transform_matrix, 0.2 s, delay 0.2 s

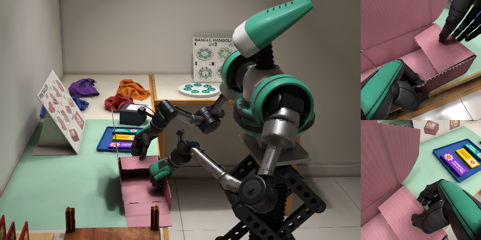R 469 -124 880, 24 37 -90, 45 -86 -23, 28, tips 17 27 123, 21 70 125, 4 70 124, -13 73 121, -27 75 109. L 397 -12 825, -12 -41 -91, -99 9 9, 0, tips 15 -35 123, 21 -47 124, 5 -46 123, -12 -46 121, -28 -49 109. Base. Camera 627 1631 1688, -17 -92 -35, -99 17 3
right matrix: 0.860 0.448 0.245 0.469 0.344 -0.863 0.371 -0.124 0.378 -0.235 -0.896 0.880; gripper: 0.028; thumb: 0.017 0.027 0.123; index: 0.021 0.070 0.125; middle: 0.004 0.070 0.124; ring: -0.013 0.073 0.121; little: -0.027 0.075 0.109
left matrix: -0.047 -0.992 -0.118 0.397 -0.908 0.092 -0.408 -0.012 0.415 0.088 -0.905 0.825; gripper: 0.000; thumb: 0.015 -0.035 0.123; index: 0.021 -0.047 0.124; middle: 0.005 -0.046 0.123; ring: -0.012 -0.046 0.121; little: -0.028 -0.049 0.109
base: 0.000 0.000 0.000

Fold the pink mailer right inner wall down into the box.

right matrix: 0.902 0.426 0.069 0.467 0.384 -0.864 0.325 -0.114 0.198 -0.267 -0.943 0.877; gripper: 0.015; thumb: 0.016 0.030 0.123; index: 0.021 0.062 0.124; middle: 0.004 0.065 0.124; ring: -0.013 0.063 0.121; little: -0.027 0.065 0.109
left matrix: -0.041 -0.992 -0.123 0.397 -0.911 0.088 -0.404 -0.012 0.411 0.096 -0.907 0.819; thumb: 0.017 -0.073 0.102; index: 0.018 -0.029 0.115; middle: 0.005 -0.032 0.113; ring: -0.012 -0.043 0.120; little: -0.028 -0.050 0.109
